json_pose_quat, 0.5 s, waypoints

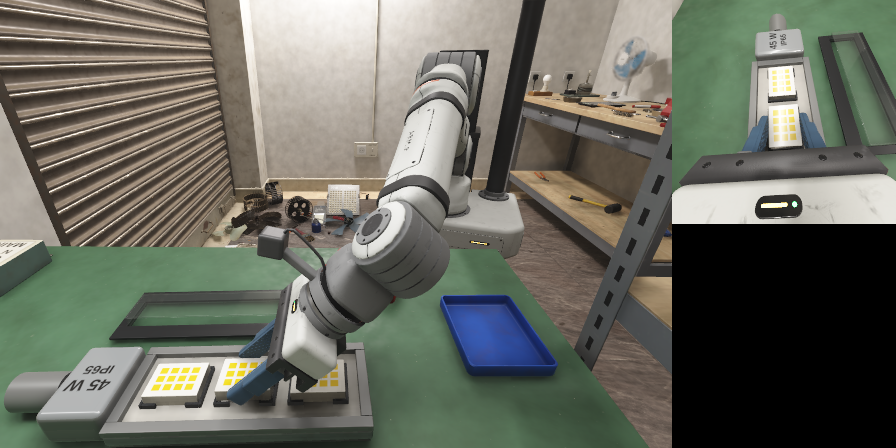R 821 -158 47, 25 -67 -70, -93 -36 1, 43. Base. Camera 1037 32 362, -84 -31 -44, -34 94 -1
{"arm": {"position": [0.821, -0.158, 0.047], "rotation": [0.223, 0.761, -0.519, 0.319], "gripper": 0.043}, "base": [0.000, 0.000, 0.000]}

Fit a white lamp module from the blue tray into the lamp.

{"arm": {"position": [0.821, -0.157, 0.039], "gripper": 0.055}, "base": [-0.001, 0.000, 0.000]}
